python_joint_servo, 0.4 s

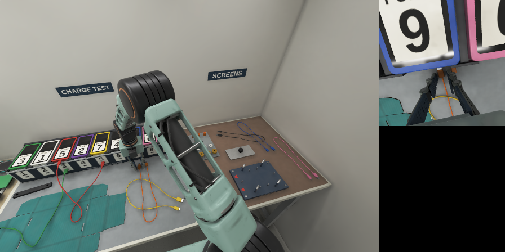R joints -26 49 2 89 -1 42 23, 519 257 22, 0 1 -100, 10 -99 -1, 28. Torso joints 374. Base. Camera 2 114 699, 73 -19 -65, -25 -97 0
arm.servo_j([-0.459, 0.853, 0.030, 1.561, -0.022, 0.727, 0.395])
arm.gripper.move(0.028)
torso.move(0.374)
base.move(0.000, 0.000, 0.000)

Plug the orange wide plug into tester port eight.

arm.servo_j([-0.460, 0.855, 0.029, 1.563, -0.022, 0.721, 0.396])
arm.gripper.move(0.000)
